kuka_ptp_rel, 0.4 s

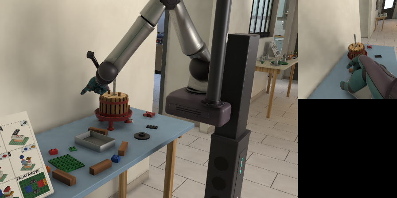R joints -70 39 -20 109 116 -52 17, 489 257 273, 72 17 -67, 23 -97 0, 29, tips 15 16 124, 15 78 126, 7 44 74, -10 40 66, -21 39 60. Torso joints 756. Base. Camera -460 1214 620, 52 -81 -27, -83 -56 5

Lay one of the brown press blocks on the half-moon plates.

PTP_REL {A1 0.07, A2 0.09, A3 0.14, A4 -0.09, A5 -0.02, A6 -0.07, A7 0.06}
GRIP(29.1)
SET_torso({t1 -36.1})
